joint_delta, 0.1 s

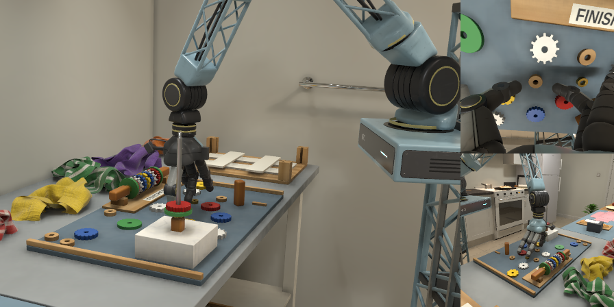R joints -25 44 -32 118 46 30 65, 626 -6 821, 0 -1 -100, -26 -96 1, 57, tips 0 -41 165, 30 125 157, 0 39 167, -30 125 157. Torso joints 508. Camera 495 1294 1243, 1 -98 -22, -100 -2 4

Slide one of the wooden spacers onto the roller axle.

R503506506498504496498491t500505493i500500500m500495493r500500500
